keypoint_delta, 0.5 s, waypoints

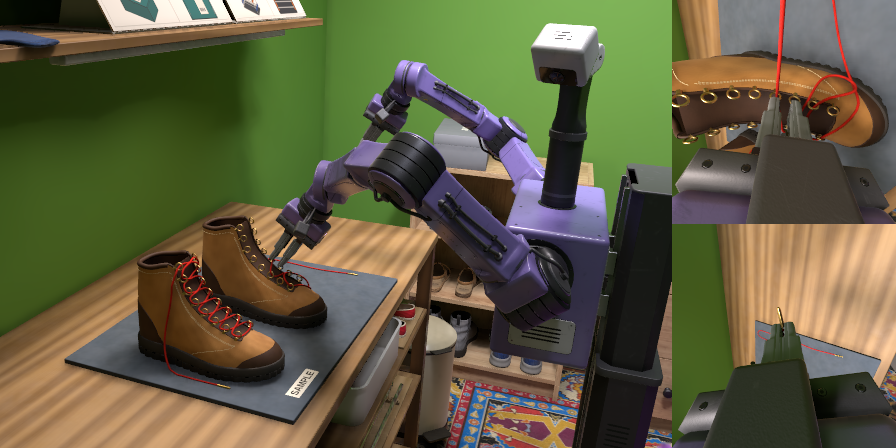R 87 371 1650, -45 82 34, 87 50 -5, 3. L -97 536 1292, -50 84 20, 79 54 -30, 12. Base. Camera 671, 1 34 94, 100 -4 0

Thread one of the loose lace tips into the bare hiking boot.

R578393501464434545450438550 L500500500 B500500500
